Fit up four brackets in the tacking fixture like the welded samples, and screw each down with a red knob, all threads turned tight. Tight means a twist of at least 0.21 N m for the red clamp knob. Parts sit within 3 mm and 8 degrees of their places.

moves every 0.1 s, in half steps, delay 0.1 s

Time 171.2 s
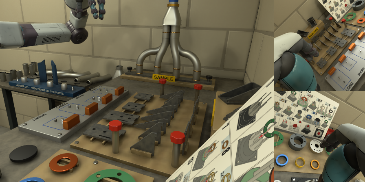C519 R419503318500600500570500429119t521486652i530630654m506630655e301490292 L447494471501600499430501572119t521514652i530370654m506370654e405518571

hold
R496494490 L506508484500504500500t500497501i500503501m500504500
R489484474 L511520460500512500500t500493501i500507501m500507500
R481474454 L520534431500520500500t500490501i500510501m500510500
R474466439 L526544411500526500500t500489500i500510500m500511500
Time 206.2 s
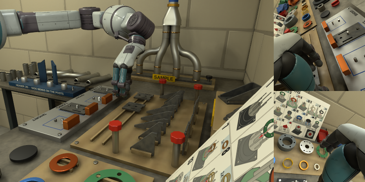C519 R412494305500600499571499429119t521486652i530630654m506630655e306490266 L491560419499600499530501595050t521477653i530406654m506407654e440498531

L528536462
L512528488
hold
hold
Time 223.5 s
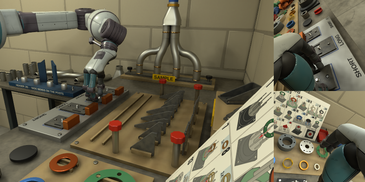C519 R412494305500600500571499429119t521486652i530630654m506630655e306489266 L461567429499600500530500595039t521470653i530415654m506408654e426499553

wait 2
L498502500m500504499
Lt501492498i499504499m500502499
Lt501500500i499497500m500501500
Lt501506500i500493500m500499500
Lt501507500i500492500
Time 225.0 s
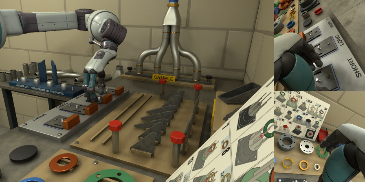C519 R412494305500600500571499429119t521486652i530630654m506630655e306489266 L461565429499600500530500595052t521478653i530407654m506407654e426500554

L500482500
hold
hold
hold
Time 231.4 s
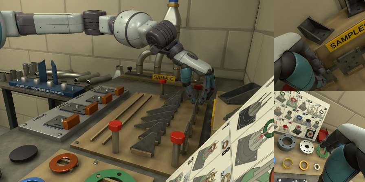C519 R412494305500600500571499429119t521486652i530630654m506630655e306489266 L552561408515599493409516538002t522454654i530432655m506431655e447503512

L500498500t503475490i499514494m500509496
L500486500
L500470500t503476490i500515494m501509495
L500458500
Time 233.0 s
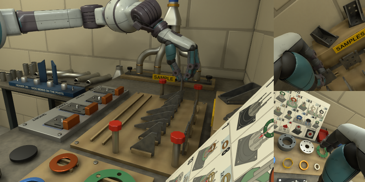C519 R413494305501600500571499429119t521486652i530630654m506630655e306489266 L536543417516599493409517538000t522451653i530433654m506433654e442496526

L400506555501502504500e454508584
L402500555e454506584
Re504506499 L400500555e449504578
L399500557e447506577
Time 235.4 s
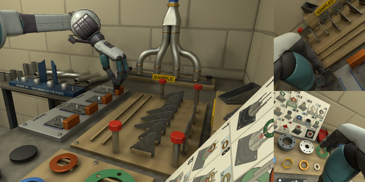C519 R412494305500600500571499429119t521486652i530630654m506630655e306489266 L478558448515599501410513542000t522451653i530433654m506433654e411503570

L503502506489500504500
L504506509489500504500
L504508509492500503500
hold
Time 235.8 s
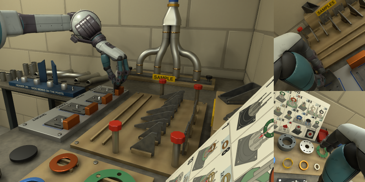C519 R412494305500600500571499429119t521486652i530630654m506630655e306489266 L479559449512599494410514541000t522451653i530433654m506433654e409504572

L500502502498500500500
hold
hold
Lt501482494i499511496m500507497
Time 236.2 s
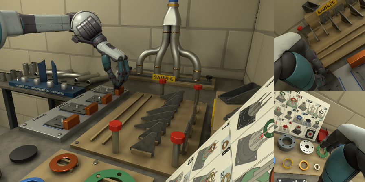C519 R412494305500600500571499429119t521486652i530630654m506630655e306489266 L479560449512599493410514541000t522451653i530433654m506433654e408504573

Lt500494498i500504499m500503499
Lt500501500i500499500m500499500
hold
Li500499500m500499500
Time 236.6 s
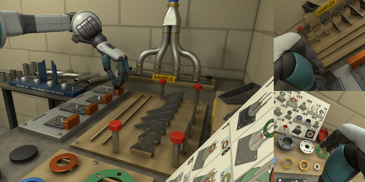C519 R412494305500600500571499429119t521486652i530630654m506630655e306489266 L479560449512599493410514541001t522453653i530431655m506432655e408504573

Lt500500499i500499500m500499500
Lt500502500i500497500m500497500
Lt500506500i500494500m500493500
Li500495500m500495500
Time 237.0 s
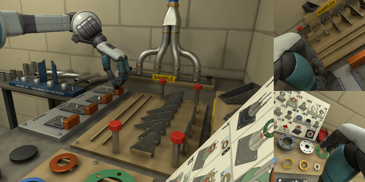C519 R412494305500600500571499429119t521486652i530630654m506630655e306489266 L479559449512599493410514541005t522455653i530429655m506429655e408504573

hold
Lt500501500
hold
L500496500
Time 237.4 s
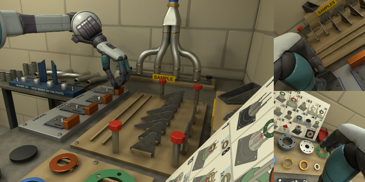C519 R412494305500600500571499429119t521486652i530630654m506630655e306489266 L479559449512599493410514541014t522459653i530425655m506425655e408504573

L500480500e498500500
L500456500e500498498
L495428505e495492505
L486408515
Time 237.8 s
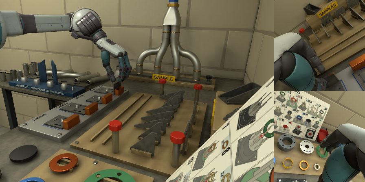C519 R412494305500600500571499429119t521486652i530630654m506630655e306489266 L479554449512599493410514541014t522459653i530425655m506425655e407504573

L469408532
L456420547
L456440549
L465456539
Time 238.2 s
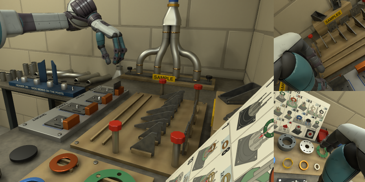C519 R412494305500600500571499429119t521486652i530630654m506630655e306489266 L472536456513599493410515541014t522459653i530425655m506425655e401502577

L481478520
hold
L502500500
hold
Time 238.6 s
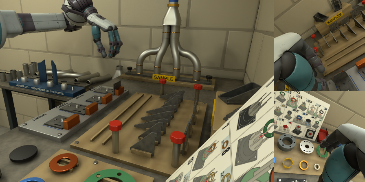C519 R412494305500600500571499429119t521486652i530630654m506630655e306489266 L469532460512599493410514541014t522459653i530425655m506425655e396503581

hold
hold
hold
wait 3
L500500502
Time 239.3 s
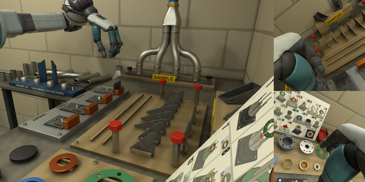C519 R412494305500600500571499429119t521486652i530630654m506630655e306489266 L469532460512599493410514541014t522459653i530425655m506425655e396503581

hold
L501500504
L501500504500498500500
L501500504
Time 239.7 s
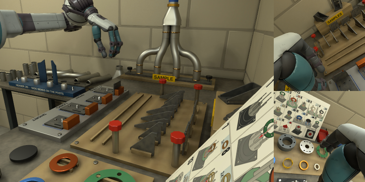C519 R412494305500600500571499429119t521486652i530630654m506630655e306489266 L469532461512599493410514541014t522459653i530425655m506425655e396503581

L501500504
L503500506
L503498506500498500500
L503498506
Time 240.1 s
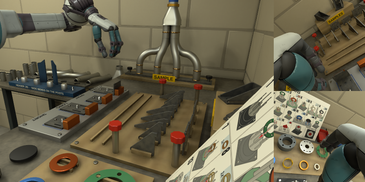C519 R412494305500600500571499429119t521486652i530630654m506630655e306489266 L469532461512599493409514540014t522459653i530425655m506425655e395503582

L501500506
L501500508500498500500
L501500508
L503500508500498500500
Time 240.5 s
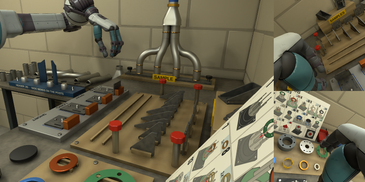C519 R412494305500600500571499429119t521486652i530630654m506630655e306489266 L470532463512599493409514538014t522459653i530425655m506425655e395503582

Re500500502 L503500508e496494503
Re500500502 L503500508500498500500e494492503
L503498508
L502500510500498500500
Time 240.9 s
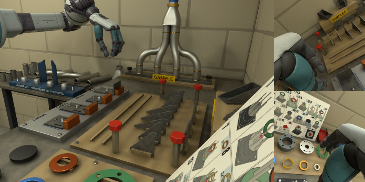C519 R412494305501600500571499429119t521486652i530630654m506630655e306489266 L470532464512599493408514537014t522459653i530425655m506425655e393502583

L502500510500496500500
L504500509
L504500509
L504500511500498500500
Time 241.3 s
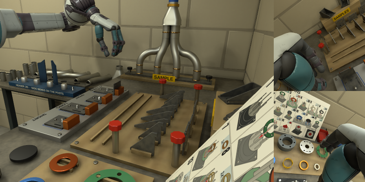C519 R412494305500600500571499429119t521486652i530630654m506630655e306489266 L471532466512599493408514536014t522459653i530425655m506425655e392503583

L504500511500496500500
L504500509
L504500509500498500500
L502502510498498500500
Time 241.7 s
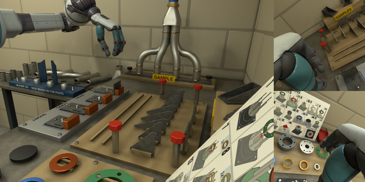C519 R412494305500600500571499429119t521486652i530630654m506630655e306489266 L472532468513599494407514534014t522459653i530425655m506425655e391503584

L502502510498496500500
L504502509
L504502509500498500500
L503502508498498500500
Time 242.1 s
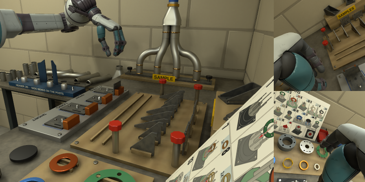C519 R412494305500600500571499429119t521486652i530630654m506630655e306489266 L472532471513599493406514532014t522459653i530425655m506425655e390504585

L503502508
L503502508498498502500
L503502508498496502500
L503504508e496510503
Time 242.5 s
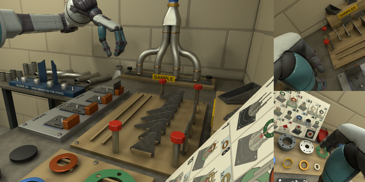C519 R412494305500600500571499429119t521486652i530630654m506630655e306489266 L473532472512599492406514531014t522459653i530425655m506425655e389505585

L503504506498498500500e496510503
L503504506e494506501
L503500504498498500500e496500503
L502504502498498500500e496502503
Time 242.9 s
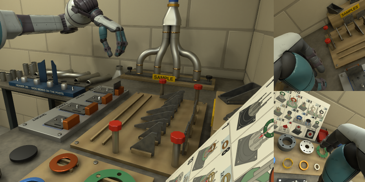C519 R412494305501600500571499429119t521486652i530630654m506630655e306490266 L474533473511599491405514529014t522459653i530425655m506425655e388506586

L502506500e498504502
L504506499498500502500e498502502
L502504500496500503500e498502502
L502504498e498500502
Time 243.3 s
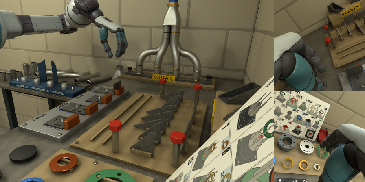C519 R412494305500600500571499429119t521486652i530630654m506630655e306490266 L474534473510599489405513528014t522459653i530425655m506425655e388507586

L502504498e500500500
L503504495498500500500e502498500
L503504493496500501500e502500500
L503504493e504498497
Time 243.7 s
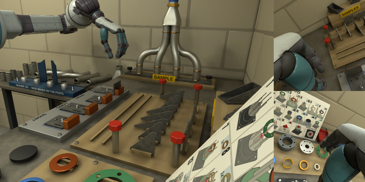C519 R412494305500600500571499429119t521486652i530630654m506630655e306490266 L475535472510599488405513528014t522459653i530425655m506425655e388507586

L503506493498500502500e506498497
L502504491498500502500e506496497
L502504489e506496497
L502502489498502500500e520568488
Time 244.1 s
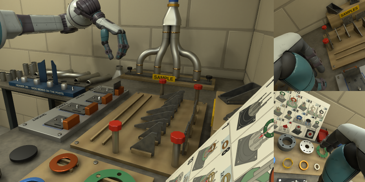C519 R412494305500600500571499429119t521486652i530630654m506630655e306490266 L475536471509599486405512528014t522459653i530425655m506425655e389506585

L504504489498502500500e507502495
L503504485496502501500e509504494
L505504481496504501500e513504492
L504506477
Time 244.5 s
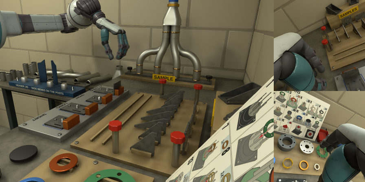C519 R412494305500600500571499429119t521486652i530630654m506630655e306490266 L475536469509599486405512528014t522459653i530425655m506425655e390506585

L504506475496504501500
L504506475
L504504479498504500500
L503498483
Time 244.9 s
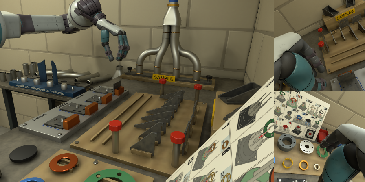C519 R412494305500600500571499429119t521486652i530630654m506630655e306489266 L476537465508598484405512530014t522459653i530425655m506425655e392507583

L501498484500502500500
L501498484500502500500
L501500484500504500500
L501500484
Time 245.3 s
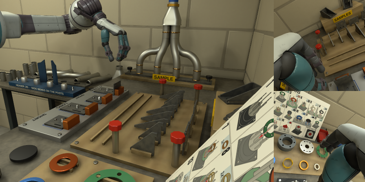C519 R412494305500600500571499429119t521486652i530630654m506630655e306489266 L476536462507598483406512532014t522459653i530425655m506425655e395507582

L501498484500502500500
L501496484502502500500
L501496486502504500500
L501498486
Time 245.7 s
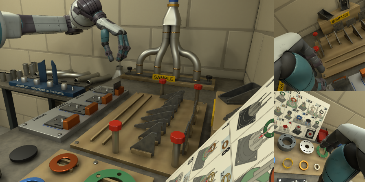C519 R412494305500600500571499429119t521486652i530630654m506630655e306489266 L477536458507598484407512534014t522459653i530425655m506425655e399508579

L501498486500502498500
L501496486502502498500
L501496486
L502496487502502500500
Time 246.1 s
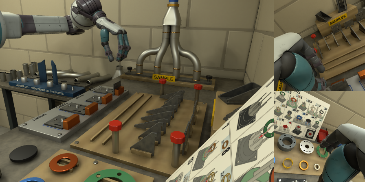C519 R412494305500600500571499429119t521486652i530630654m506630655e306489266 L477535455508598485407513535014t522459653i530425655m506425655e401508578

L502496487502502500500
L502494487502504500500
L502494487
L502494489502502498500
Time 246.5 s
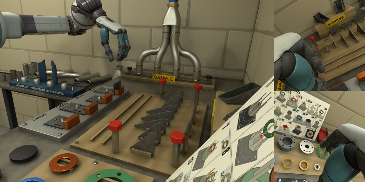C519 R412494305500600500571499429119t521486652i530630654m506630655e306489266 L477534453508599486408513537014t522459653i530425655m506425655e404508576

L501496492e512520490
Re500500500 L501496492504502497500e512516490
L501498492e511502492
L502492491e506486497
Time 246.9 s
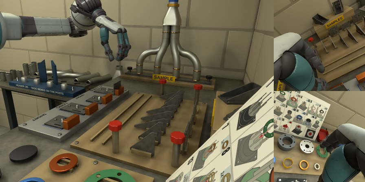C519 R412494305500600500571499429119t521486652i530630654m506630655e306490266 L478533451509599487409514539014t522459653i530425655m506425655e406511574

L501496494502502500500e507486493
L501494494504502499500e509488492
L501496496e506490497
L501498496502500498500e504490497
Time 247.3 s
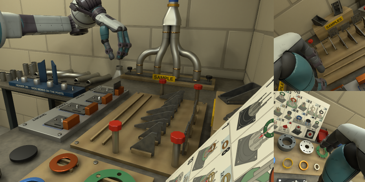C519 R412494305501600500571499429119t521486652i530630654m506630655e306489266 L478532450510599489409513540014t522459653i530425655m506425655e408508572

L503494495502500498500e505490495
L501494496e505490495
L501496496502502500500e505490495
L502496498e502490500
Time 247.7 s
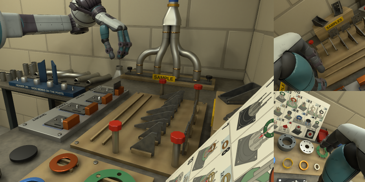C519 R412494305500600500571499429119t521486652i530630654m506630655e306489266 L478531449510599490409513540014t522459653i530425655m506425655e409506572

L502494498502500498500e503490495
L502496498e504492497
L502496498502500500500e504492497
Le502492500
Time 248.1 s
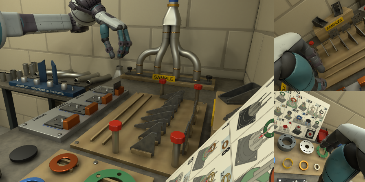C519 R412494305500600500571499429119t521486652i530630654m506630655e306489266 L479530449511599491410514540014t522459653i530425655m506425655e409504571

L500498498502500500500
L500498498502500498500
hold
L502498500
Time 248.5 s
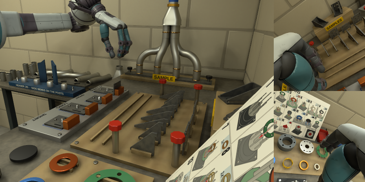C519 R412494305500600500571499429119t521486652i530630654m506630655e306489266 L479530448512599492410514541014t522459653i530425655m506425655e410503571

hold
L502498500502500500500
hold
Le489454506
